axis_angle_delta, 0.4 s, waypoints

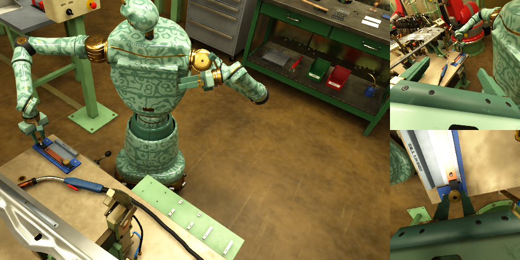R 387 -477 742, 1 -1 -100, 84 -54 1, 27. L 363 166 1129, 10 -95 -29, -91 3 -41, 110. Base. Camera 1319 173 1824, -71 5 -70, -4 99 11

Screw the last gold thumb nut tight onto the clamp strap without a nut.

right position: 0.1 -0.1 -1.1; gripper: 0.0
left position: 0.0 0.0 0.0
base: 0.0 0.0 0.0
